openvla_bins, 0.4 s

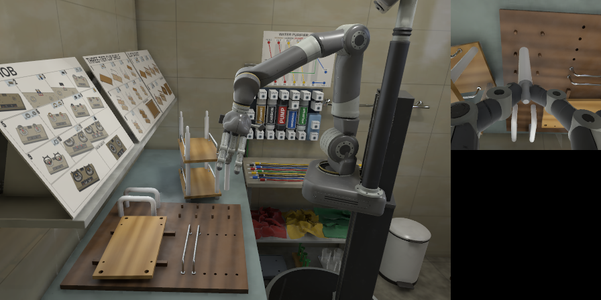R 10 27 1117, -23 92 31, 0 32 -95, 5, tips 0 -16 175, 30 102 173, 0 13 178, -30 103 173. Camera 647, 3 -94 -33

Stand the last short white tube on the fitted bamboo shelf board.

115 65 154 127 127 129 0 128 128 128 128 124 129 128 128 128 128 126 128
